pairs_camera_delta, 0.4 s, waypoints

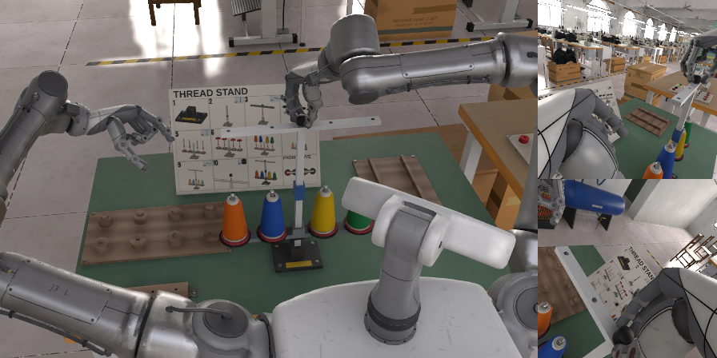R 68 -124 1101, 0 76 65, -59 -52 62, 17, tips 16 34 134, 25 68 136, 5 66 135, -11 46 60. L -232 -60 1111, 67 70 25, -47 66 -58, 47, tips 12 -8 134, 16 -94 136, 7 -47 80, -11 -43 72. Base. Camera 1028, -1 -77 -64

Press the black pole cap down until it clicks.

R: position x=+4 y=-18 z=-15 rotation rx=+2.4 ry=-1.3 rz=+1.6 grip=+8 thumb thumb_x=-1 thumb_y=-4 thumb_z=+0 index index_x=+1 index_y=+3 index_z=-1 middle middle_x=+1 middle_y=+6 middle_z=+0 ring ring_x=+0 ring_y=-2 ring_z=+10 | L: position x=+0 y=+0 z=+0 grip=-1 thumb thumb_x=+0 thumb_y=-1 thumb_z=+0 index index_x=+0 index_y=+0 index_z=+0 middle middle_x=+0 middle_y=+0 middle_z=+0 ring ring_x=+0 ring_y=+0 ring_z=+0
